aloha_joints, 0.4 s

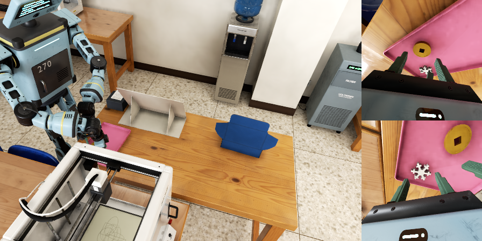R joints 74 24 -82 58 74 -68 -9, 580 -191 52, 11 11 -99, -69 73 0, 66. L joints 75 -12 -97 55 61 -60 39, 474 -158 53, 25 -20 -95, 59 80 -2, 70. Torso joints 517. Base. Camera 1336 -863 1219, -30 66 -69, 89 46 6
[1.308, -0.208, -1.692, 0.967, 1.072, -1.055, 0.676, 0.64, 1.284, 0.415, -1.425, 1.011, 1.288, -1.191, -0.164, 0.60, 0.517, 0.000, 0.000, 0.000]

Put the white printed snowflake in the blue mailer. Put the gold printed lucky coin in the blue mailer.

[1.244, -0.244, -1.706, 0.862, 1.048, -0.992, 0.628, 0.64, 1.235, 0.373, -1.424, 0.925, 1.270, -1.130, -0.210, 0.60, 0.517, 0.000, 0.000, 0.000]
